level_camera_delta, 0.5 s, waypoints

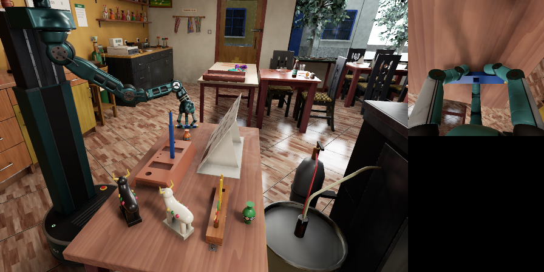R -90 543 1258, 0 100 0, -91 0 41, 35, tips 0 -24 153, 23 13 152, -23 13 153. Base. Camera 558, 1 44 90, 100 -3 0

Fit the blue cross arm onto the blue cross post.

R499502500500500500489t500507500i493496500m501499499 B500500500
